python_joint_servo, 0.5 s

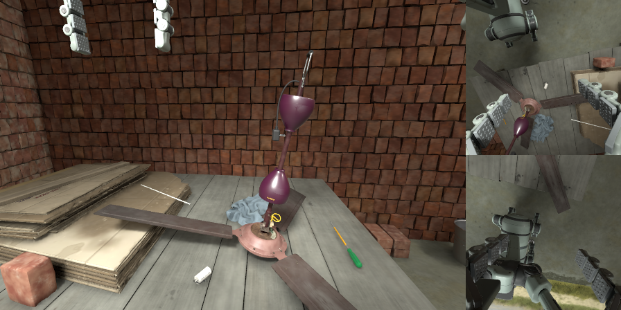R joints -4 147 48 85 152 -115 39, 356 -215 615, 0 0 -100, 0 -100 0, 116. L joints 165 18 -144 60 -26 115 -159, 467 215 635, 0 0 -100, 0 100 0, 116. Torso joints 141. Camera 161 12 554, 97 12 -22, 13 -99 0
right.servo_j([-0.078, 2.560, 0.829, 1.478, 2.650, -2.010, 0.673])
right.gripper.move(0.116)
left.servo_j([2.871, 0.320, -2.515, 1.045, -0.460, 2.010, -2.777])
left.gripper.move(0.116)
torso.move(0.141)

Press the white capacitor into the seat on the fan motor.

right.servo_j([-0.079, 2.563, 0.830, 1.473, 2.650, -2.013, 0.672])
left.servo_j([2.826, 0.320, -2.478, 1.036, -0.503, 1.999, -2.746])
torso.move(0.140)
